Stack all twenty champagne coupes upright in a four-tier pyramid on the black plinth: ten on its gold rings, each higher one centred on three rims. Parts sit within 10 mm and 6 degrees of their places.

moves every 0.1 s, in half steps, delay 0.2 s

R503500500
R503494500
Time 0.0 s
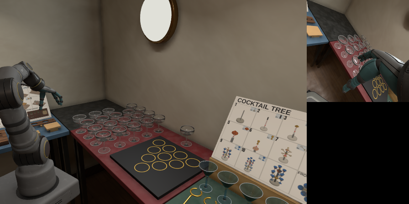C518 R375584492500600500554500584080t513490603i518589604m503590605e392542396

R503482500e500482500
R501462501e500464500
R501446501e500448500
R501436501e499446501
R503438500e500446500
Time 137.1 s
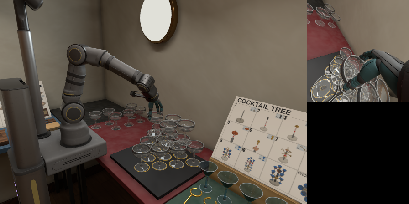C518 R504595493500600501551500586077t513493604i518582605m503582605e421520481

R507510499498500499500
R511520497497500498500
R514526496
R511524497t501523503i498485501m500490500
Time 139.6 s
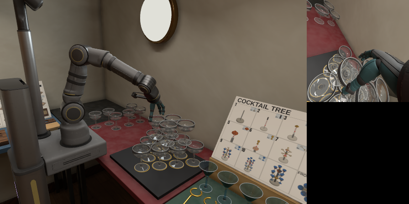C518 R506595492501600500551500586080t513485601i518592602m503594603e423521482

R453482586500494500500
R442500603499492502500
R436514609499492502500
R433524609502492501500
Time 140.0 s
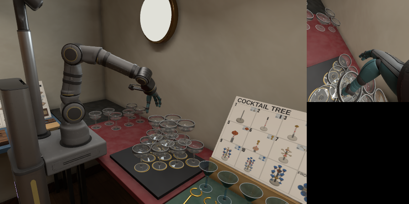C518 R498589505500600500548500588080t513484600i518595601m503596602e414519479

R432532608502492501500
R431536606500492500500
R429540605500492500500
R427540604500492500500
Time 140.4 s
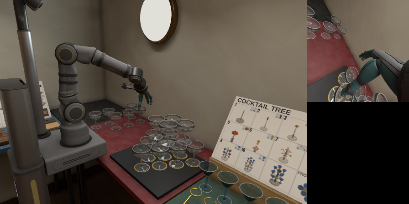C518 R487594524500600500544500590080t513484600i518595601m503596602e409519477

R426540603502492501500
R425540600502492501500
R423540599502490501500
R420540597500492500500
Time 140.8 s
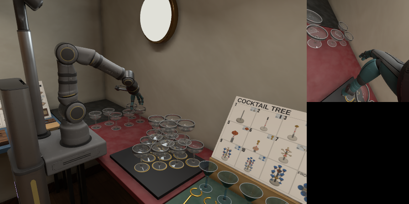C518 R475600540500600500540500592080t513484600i518595601m503596602e408519478

R418540596500492500500
R417540593500492500500
R415538592502492501500
R415538592503492499500
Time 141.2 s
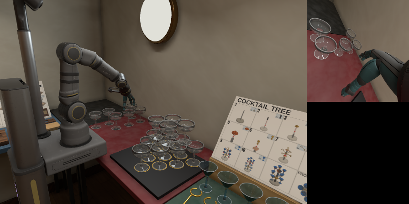C518 R461608557500600499536501593080t513484600i518595601m503596602e410519482

R413538589502492501500
R418538584502492501500
R424536572
R448536551
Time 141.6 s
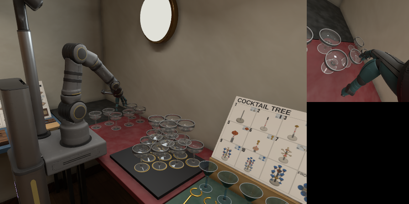C518 R447615572500600499531501595080t513484600i518595601m503596602e413520490

R471536527
R490524510
hold
R500502500
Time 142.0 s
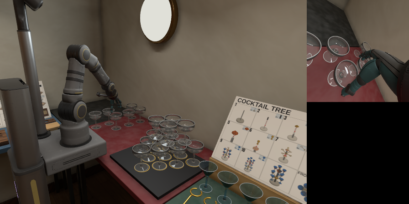C518 R438621580500600500530500595080t513484600i518595601m503596602e414522498

hold
hold
hold
hold
hold
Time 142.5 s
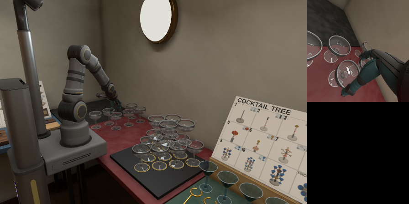C518 R438622581500600500530500595080t513484600i518595601m503596602e414522500

R504498498
hold
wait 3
R501522498
R501542498t500502501i500497501m500498501
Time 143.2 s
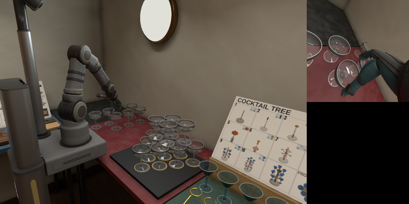C518 R438622580500600500530500595080t513484600i518595601m503596602e414522499

R503554499t500505502i500496502
R503546499t500503501m500497501
R503528499t500507503i500493503m500493502
Rt500510503i500489503m500488502
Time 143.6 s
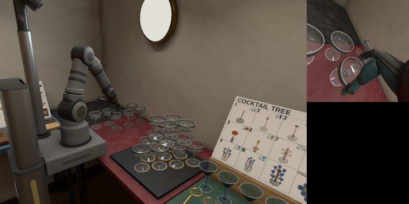C518 R438628580500600500530500595080t513486601i518593602m503594603e417524503

Ri500490502
R500498500t500501500i500494501m500493501
Rt500501500i500495501m500498500
Rt500515502i499487502m500494500
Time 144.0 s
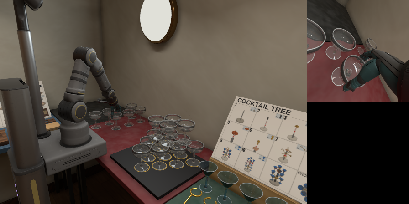C518 R438631580500600500530500595079t513492603i518584605m503583605e419525505

R503498499t501530502i499479502m500491500
Rt501533502i499478502m500490501
Rt501526502i499481501m501492500
R501498498t500520502i499483502m501493500
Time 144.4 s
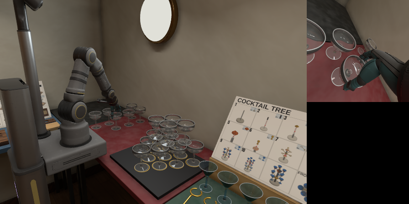C518 R438631580500600500530500595076t513494604i518583605m503582605e419525505

R501490498i500484502
R501478498
R503462499
R506450497
R522448482500502500500
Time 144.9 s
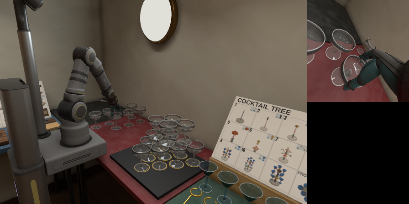C518 R438629580500600500530500595077t512493604i519583605m503582605e417524503

R539448467500506500500
R565450447500518500500
R581450434500528500500
R591448425500536500500
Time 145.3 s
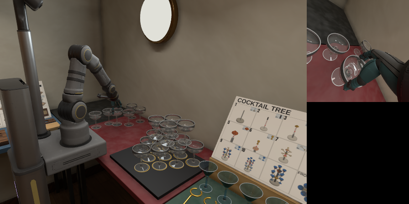C518 R441621578500600500531500595077t512493604i519583605m504582605e415522497

R596450421500538500500
R598450420498540499500t502520502
R599450418498540499500
R599450418498540499500
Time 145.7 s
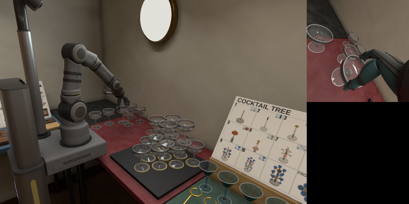C518 R457611565500600501550500586077t512493604i519583605m504582605e411519486

R599452418500540500500
R600454421500540500500
R600456421500540500500
R599458418498540499500
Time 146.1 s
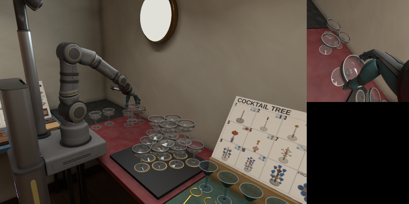C518 R473603551500600501569500572077t514493604i519583605m504582605e409519481

R600460417498540499500
R600464417498540499500
R602468418500538500500
R599474418500536500500
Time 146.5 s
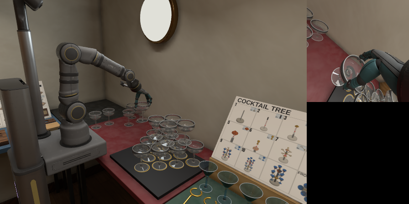C518 R488597539500600500583500556077t514493604i519583605m504582605e410519480

R595478423500534500500
R576490431498526499500
R558502443499516497500
R534518457
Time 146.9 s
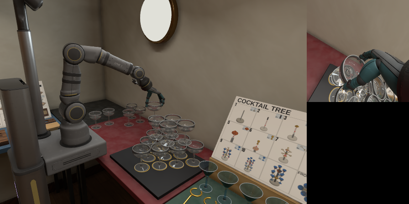C518 R507592523499600501594501534077t514493604i519583605m504582605e416520483

R519526467t500520502i498484501
R507522479
R503512490
hold
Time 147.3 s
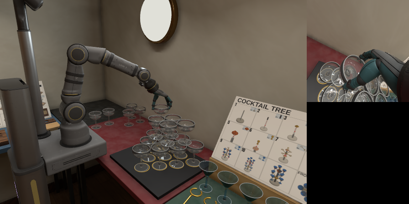C518 R513594516500600500595500530077t514493604i518583605m504582605e418520484

Rt499518502i499486502m501494500
Ri499487502
Rt499517502
hold
